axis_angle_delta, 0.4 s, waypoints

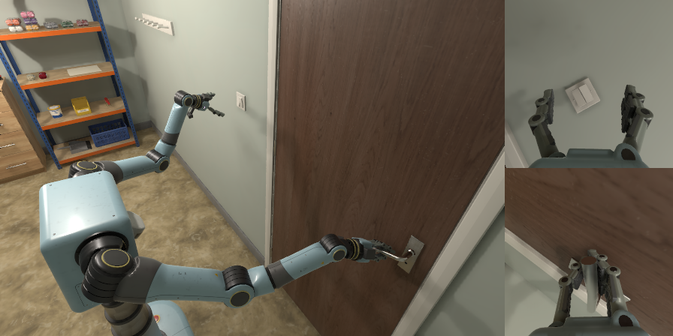R 832 -521 969, 87 -35 -35, 47 38 80, 0. L 718 469 1191, 87 25 -43, 0 86 51, 104. Camera 127 -774 1747, 44 69 -58, 84 -55 -2

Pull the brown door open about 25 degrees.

right position: -0.3 -2.5 -2.7; rotation: -1.00 -0.01 -0.03 13.0; gripper: 0.1
left position: 0.1 -0.2 0.1; rotation: -0.33 0.93 0.16 0.3
